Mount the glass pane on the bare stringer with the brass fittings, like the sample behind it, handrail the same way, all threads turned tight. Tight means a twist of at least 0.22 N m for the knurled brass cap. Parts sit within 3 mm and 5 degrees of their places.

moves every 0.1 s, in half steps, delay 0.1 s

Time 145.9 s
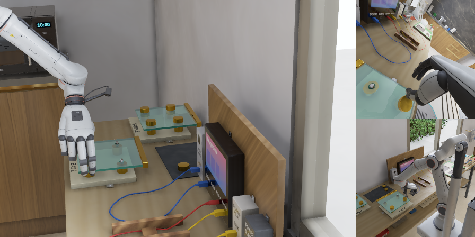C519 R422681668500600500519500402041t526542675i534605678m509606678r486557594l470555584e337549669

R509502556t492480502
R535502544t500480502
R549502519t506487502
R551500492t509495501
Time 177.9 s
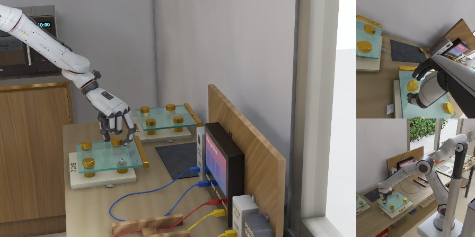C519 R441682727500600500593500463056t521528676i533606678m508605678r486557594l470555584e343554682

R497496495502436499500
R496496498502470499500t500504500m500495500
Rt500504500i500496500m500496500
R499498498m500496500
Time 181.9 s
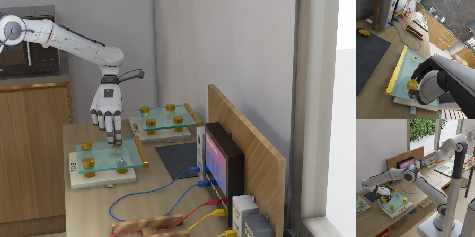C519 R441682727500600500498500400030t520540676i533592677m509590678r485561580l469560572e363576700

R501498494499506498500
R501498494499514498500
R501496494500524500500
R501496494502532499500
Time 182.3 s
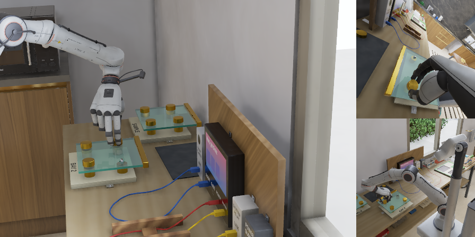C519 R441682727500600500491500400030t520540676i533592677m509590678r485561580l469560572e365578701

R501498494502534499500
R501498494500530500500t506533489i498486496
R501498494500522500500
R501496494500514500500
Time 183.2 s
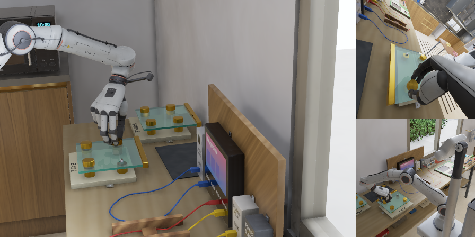C519 R441682727500600500464500407031t521539677i534592678m509591678r485561580l469560572e369583701

Rt500499500i500501500m500501500
R501492494t500499500i500502500m500502500
R502468496t501499500i500503500m500502500
R502442496500498500500t501499500i500503500m500503500
R512438493500484500500t501493499i500508500m500509500r500499502l501497503
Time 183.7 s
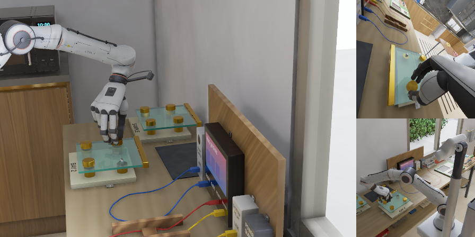C519 R441677727501600500464500407036t520536677i534595678m509593678r485561580l469560572e368581700

R523454488499470503500t501491500i500510500m500512500r501495505l500498504
R529474486498464504500i500507500r500497509l501497508
R532486487497464502500i500503500r500499505l501499505
R529494486496464500500t500499500i500501500r500500503
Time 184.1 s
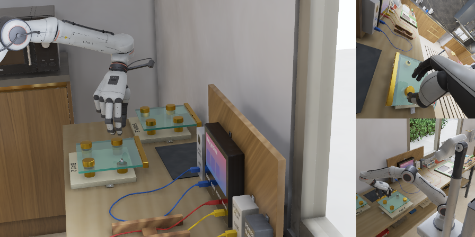C519 R446669724498600499485499401055t521528677i534604678m509605678r486557587l469556579e367578699

R529498486497464499500r500500503l501500502
R529498486498464501500r500500506
R531498485498464501500r500500503l500500502
R531498485498462501500r500500503l500500503
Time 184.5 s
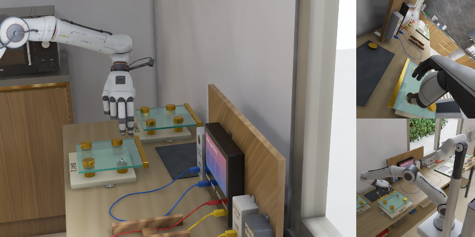C519 R453669722497600496513497401056t521528677i534605678m509605678r486557592l470556581e365576697

R529498486497462499500
R529498486497464499500
R529498486498464501500l501499501
R529498486498464501500
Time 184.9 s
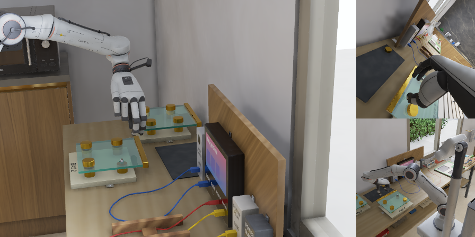C519 R460669719497600493540495409056t521528677i534605678m509605678r486557594l469556584e364573694

R528498488497464499500
R529498486497464499500
R529498486498464501500
R529498486500464500500
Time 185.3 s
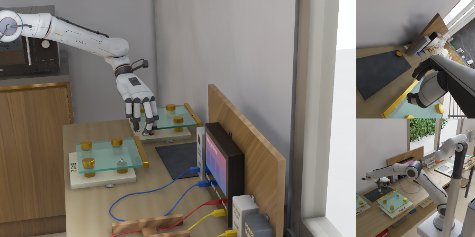C519 R467669717498599490564494423056t521528677i534605678m509605678r486557594l470555585e362570691

R528498485500464500500
R528498485498464501500
R529498486498464501500
R529498486500464500500
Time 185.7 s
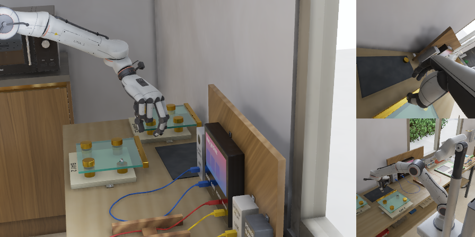C519 R474669714498599488583494444056t521528677i534605678m509605678r486557594l470555585e362567687

R531498485500464500500
R529496486500464500500
R529498486500464500500
R528498485498464501500
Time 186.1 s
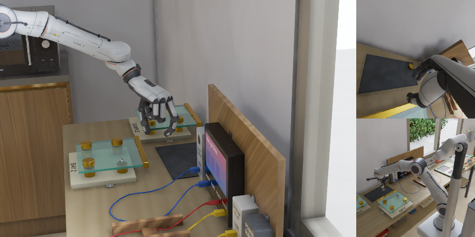C519 R481669712500599486595495469056t521528677i534605678m509605678r486557594l470555585e362565682

R528498485498464501500
R529498486500464500500
R529498486501464502500
R531498485501464502500
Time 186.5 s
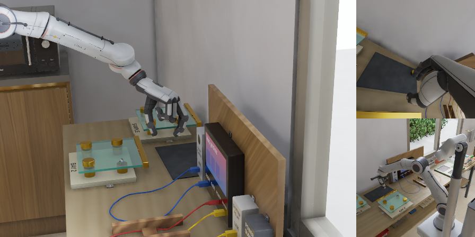C519 R488669709503599484600497496056t521528677i534605678m509605678r486557594l470555585e364566678

R533500484500464500500
R534502483500464500500
R538504481501464502500
R550510478501464502500
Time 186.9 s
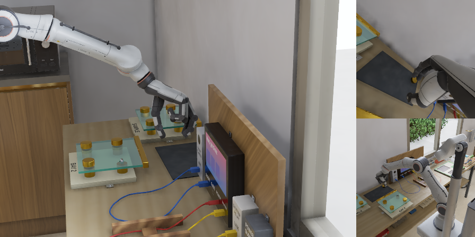C519 R495669706505599484597499524056t521528677i534605678m509605678r486557594l470555585e369569674

R561520474500468500500
R573534469500478500500
R580548466502490499500
R572548472
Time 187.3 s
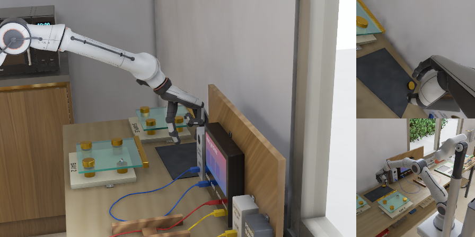C519 R510675700507598483590501543056t521528677i534605678m509605678r486557594l470555585e382583671

R555536478503500498500
R529516486
R508506495
hold
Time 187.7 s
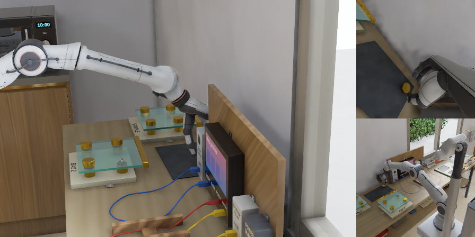C519 R520682697507599484590500544056t521528677i534605678m509605678r486557594l470555585e388593670

hold
hold
hold
hold
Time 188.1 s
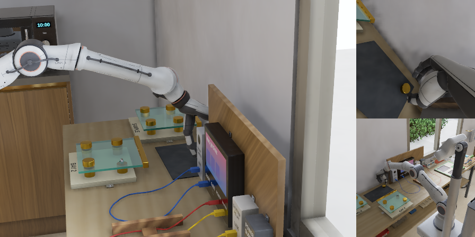C519 R520682697508598485590500543056t521528677i534605678m509605678r486557594l470555585e388593670

hold
hold
hold
R498498501
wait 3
R496524498t500505500i500496500m500495500
R495548496
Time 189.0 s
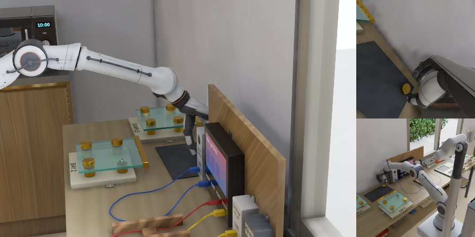C519 R520682697508598485590499543056t521528677i534605678m509605678r486557594l470555585e388593670

R495560496t500505500i500496500m500495500
R499546498500502500500t500504500i500496500m500495500
R497528499t500504500i500496500m500495500
Rt500504500i500496500m500495500
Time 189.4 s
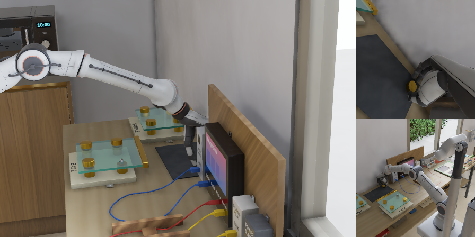C519 R520694697507599484590500543044t522534677i534599678m509598678r486557594l470555585e390597671

Rt500504500i500496500m500495500
Rt500505500i500496500m500495500
Rt500499500i500496500m500495500
Rt500499500i500496501m500500499
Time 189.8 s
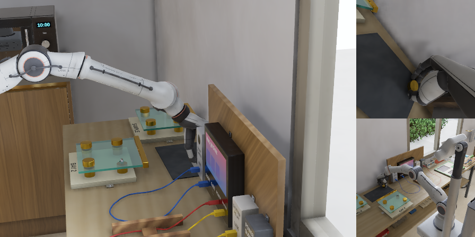C519 R519694697507598484590500543035t522537677i534594678m509593678r486557594l470555585e390597671

Ri500496500m500500499
Ri500495500
Ri500494499
Rt500503499i500499499
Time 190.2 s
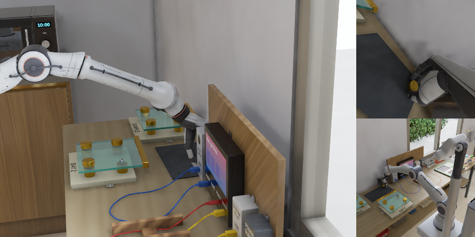C519 R520694697507598484590500543035t522535677i534591678m509593678r486557594l470555585e390597671

Rt500509498i499498499m500498499r500500499l500501499
Rt501514497i499496499m500495499r500500496l501500496
R497498502t501512498i499495499l501501496
R494498518i499494499r500500496l501501496
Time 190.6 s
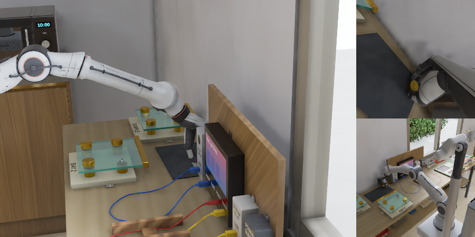C519 R519694697507599484590500543032t521538676i534590678m509593678r486557591l470556582e390597671

R490498537t501511498m500495498r500500496l501501496
R486498546t501513497i499494498r500500496
R486498542t501515497i499493498m500494498r500501496l500501497
R490498525r500501496l500501497
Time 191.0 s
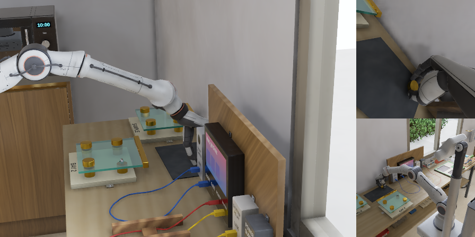C519 R518694704507599484591500542032t521538677i533589678m509592678r486557587l470557578e389596674

Rt502515496r500501496l500501497
Rr499501496l500501497
R500498500
Rr499502498l500501498
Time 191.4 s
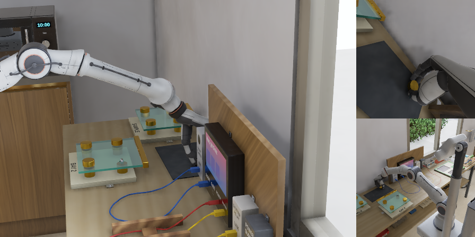C519 R517694706507598484590500543031t521538676i533590678m509592678r486558582l470558574e389596675

hold
Rt501511498i499495499m500495498
Rt500504499i500498499m500498499r500499500l500500501
Rt500499500i500501500m500501500r500499501
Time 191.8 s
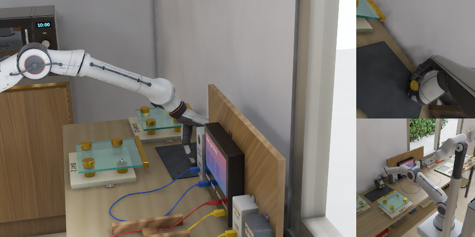C519 R517694707507598484590500543032t521537677i533590678m509592678r486559581l469559573e389596675

Rt500499500i500502500m500502500
Rt500499500i500502500m500502500
Rt500498500i500503500m500503500
Rt500495500i500508500m500506500r500499502l501499501
Rt500490500i500516500m500510500r500497504l500499502
Rt500493500i500516500r500499508l501497505
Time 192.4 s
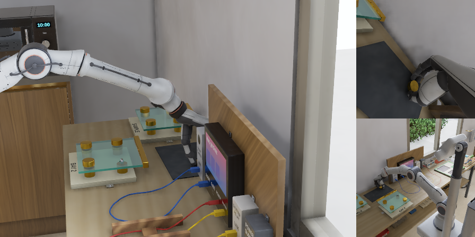C519 R517694707507598484590500543043t521533677i534596678m509598678r486558583l469558574e389596675

Ri500513500r500500507l501497505
Rr500500504l502497505
Rr500500503l501498504
Rt500501500i500500501r500500503l501500503
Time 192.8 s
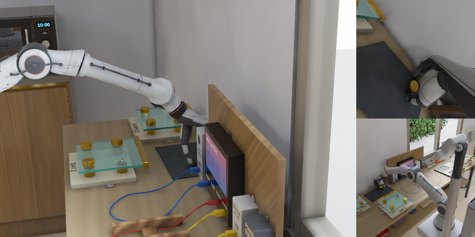C519 R517694707507598484590500543060t521527677i533611678m509605678r486556590l470555580e389596675

Ri500498500
R497492499i500497500r500501502l500501502
R498476497503504501500i500496500
R498458497503512501500i500496500l500501502
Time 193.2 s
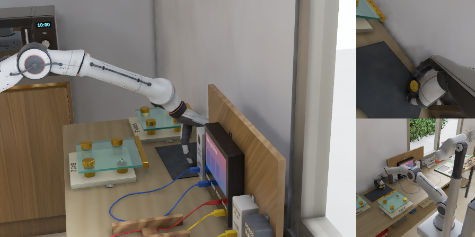C519 R517693707507599485591500542058t521528677i533609678m509605678r486557593l470555583e388595675

R500458496504522500500
R499472498507530500500
R501482497510534501500
R501484497510536501500
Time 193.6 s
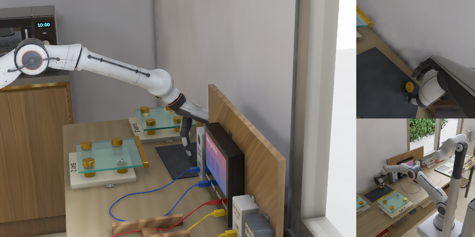C519 R517686706504599489597499525056t521528677i533606678m509605678r486557594l470556585e387592676

R501486497508536502500
R499488498507534500500
R498488497507534500500
R498488497508532502500
